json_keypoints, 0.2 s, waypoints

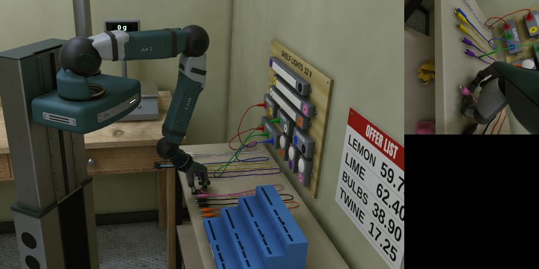R 316 286 1, 36 -10 -93, 25 97 0, 2, tips 18 31 106, 21 53 109, 6 45 63. Base. Camera 879 -1002 854, -37 83 -41, 91 41 2
{"arm": {"points": [272.8, 297.2, 111.8, 313.6, 274.9, 0.6, 319.2, 296.6, 0.5], "thumb": [18.3, 31.5, 106.1], "index": [20.5, 53.1, 108.9], "middle": [6.2, 44.7, 63.1]}, "base": [0.0, 0.0, 0.000]}

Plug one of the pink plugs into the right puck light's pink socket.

{"arm": {"points": [273.5, 297.2, 117.9, 313.7, 276.3, 6.4, 318.9, 295.7, 6.4], "thumb": [17.3, 36.4, 104.1], "index": [21.5, 43.1, 101.9], "middle": [6.2, 44.8, 63.0]}}
